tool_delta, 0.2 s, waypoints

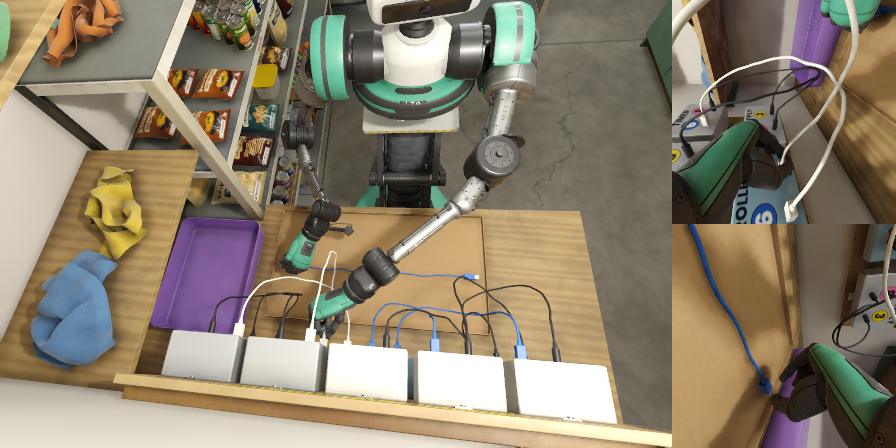R -280 991 334, -70 71 7, -9 0 -100, 10, tips 15 29 124, 15 64 126, 7 43 74, -10 40 66, -21 39 60. L -142 831 103, -17 68 -72, 99 11 -12, 0, tips 17 -43 122, 17 -51 124, 6 -44 67, -9 -41 59, -21 -40 54. Base. Camera 1034, -13 90 41, 99 14 0

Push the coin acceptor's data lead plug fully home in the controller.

R500500499500500500499t500501501i500500500m499500499r500500500l500500500 L499501499500500500512t498516502i497484501m500500502r500501506l500500503
